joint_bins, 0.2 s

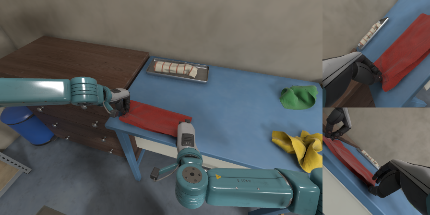R joints 67 14 -101 115 -18 -95 93, 471 35 805, 52 9 -85, 83 14 53, 20, tips 16 29 124, 21 65 125, 4 64 125. L joints 86 68 -97 118 38 -49 63, 518 282 798, 4 0 -100, -99 15 -4, 0, tips 15 -40 125, 20 -52 126, 4 -44 124. Torso joints 219. Base. Head 17 49. Camera 180 23 1270, 63 20 -75, 30 -96 0

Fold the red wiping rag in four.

127 128 128 130 127 126 127 54 128 128 128 128 128 128 128 128 128 128 128 128 128 128 128 128 0 128 128 128 128 128 128 128 128 128 128 128 128 128 128 128
